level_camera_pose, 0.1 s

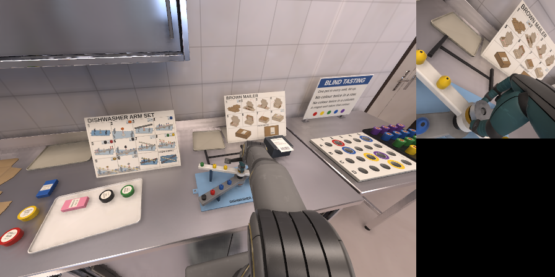R 146 502 451, 0 100 0, 17 0 99, 16, tips 11 20 104, 14 59 105, 6 38 53. Base. Camera 619, 0 61 80, 100 0 0
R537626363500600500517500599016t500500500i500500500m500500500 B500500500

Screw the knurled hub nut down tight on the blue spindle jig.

R536625363500600500566500575000t506515496i501483495
